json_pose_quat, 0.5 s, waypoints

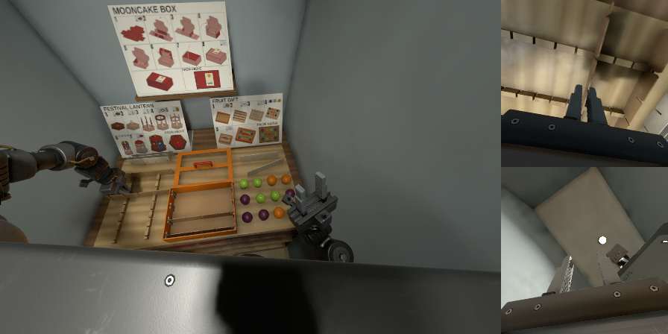R 286 -109 528, 18 30 94, -56 82 -15, 40. L 436 610 106, 0 0 -100, 98 18 0, 10. Base. Camera 121 4 829, 56 3 -83, 5 -100 0
{"right": {"position": [0.286, -0.109, 0.528], "rotation": [0.944, -0.118, 0.129, 0.279], "gripper": 0.040}, "left": {"position": [0.436, 0.610, 0.106], "rotation": [0.000, 0.640, 0.769, -0.001], "gripper": 0.010}, "base": [0.000, 0.000, 0.000]}

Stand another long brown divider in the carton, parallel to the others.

{"left": {"position": [0.447, 0.611, 0.060], "rotation": [-0.002, 0.640, 0.769, 0.000]}}
